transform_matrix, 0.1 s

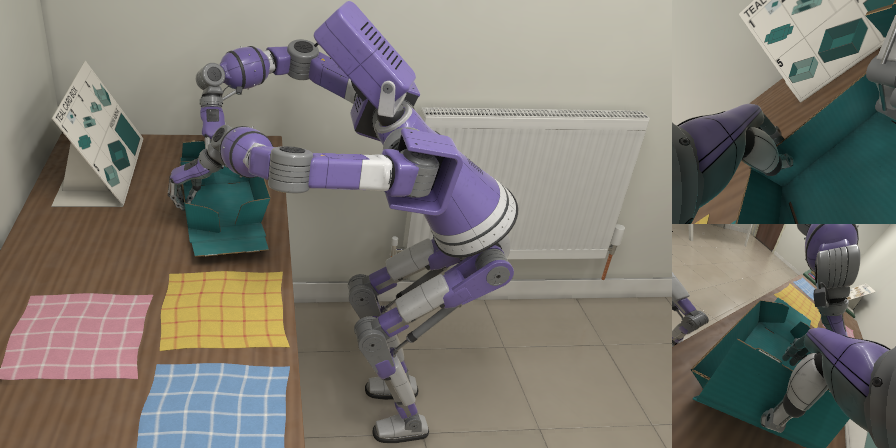R 576 -160 110, 0 -2 -100, -8 100 -2, 83, tips 17 -5 122, 21 93 125, 4 93 125, -12 94 122. L 661 6 59, 10 0 -100, -100 0 -10, 0, tips 16 -39 124, 21 -52 125, 5 -51 123, -13 -49 121. Base. Camera 470 1662 1051, -11 -84 -54, -99 9 6
right matrix: -0.997 -0.076 0.003 0.576 -0.076 0.997 -0.015 -0.160 -0.002 -0.015 -1.000 0.110; gripper: 0.083; thumb: 0.017 -0.005 0.122; index: 0.021 0.093 0.125; middle: 0.004 0.093 0.125; ring: -0.012 0.094 0.122
left matrix: 0.003 -0.995 0.097 0.661 -1.000 -0.003 0.001 0.006 -0.001 -0.097 -0.995 0.059; gripper: 0.000; thumb: 0.016 -0.039 0.124; index: 0.021 -0.052 0.125; middle: 0.005 -0.051 0.123; ring: -0.013 -0.049 0.121
base: 0.000 0.000 0.000

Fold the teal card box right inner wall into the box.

right matrix: -0.997 -0.077 0.003 0.577 -0.077 0.997 -0.015 -0.164 -0.001 -0.015 -1.000 0.109; gripper: 0.080; thumb: 0.015 -0.002 0.123; index: 0.021 0.092 0.125
left matrix: 0.002 -0.996 0.088 0.659 -1.000 -0.002 0.003 0.005 -0.003 -0.088 -0.996 0.052; thumb: 0.016 -0.067 0.111; index: 0.019 -0.032 0.116; middle: 0.005 -0.045 0.120; ring: -0.012 -0.045 0.119
